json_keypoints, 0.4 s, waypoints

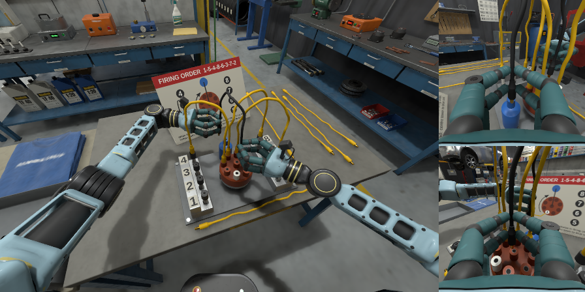R 459 -71 202, 56 82 -7, 82 -57 -1, 3, tips 18 -10 129, 19 9 129, -19 12 130, -19 -13 130. L 579 4 197, -11 -99 -6, -99 11 0, 4, tips 19 11 129, 19 -9 129, -19 -12 130, -19 13 130. Base. Head 0 49. Camera 132 -1 591, 66 0 -75, 0 -100 0
{"right": {"points": [391.2, -170.2, 210.2, 449.2, -64.8, 202.4, 468.5, -78.0, 202.3], "thumb": [17.9, -10.5, 129.2], "index": [18.6, 9.2, 128.8], "middle": [-18.6, 12.1, 130.0], "ring": [-18.6, -12.7, 130.1]}, "left": {"points": [592.3, 122.7, 204.0, 567.2, 4.9, 197.5, 590.6, 2.3, 197.4], "thumb": [19.0, 10.6, 129.5], "index": [18.6, -9.1, 129.3], "middle": [-18.6, -11.8, 130.1], "ring": [-18.6, 12.9, 130.0]}, "base": [0.0, 0.0, 0.000], "head": [-0.002, 0.851]}

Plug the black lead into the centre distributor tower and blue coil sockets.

{"right": {"points": [396.7, -162.4, 188.8, 459.0, -59.3, 186.3, 475.2, -71.1, 186.1], "thumb": [18.2, 9.8, 118.2], "index": [18.6, -20.9, 108.8], "middle": [-18.6, -21.3, 108.3], "ring": [-18.6, 21.6, 108.4]}, "left": {"points": [590.6, 99.5, 189.3, 568.3, -18.8, 186.8, 588.2, -20.9, 186.7], "thumb": [18.8, -10.3, 117.6], "index": [18.6, 22.0, 109.1], "middle": [-18.6, 21.9, 108.1], "ring": [-18.6, -21.1, 108.0]}}
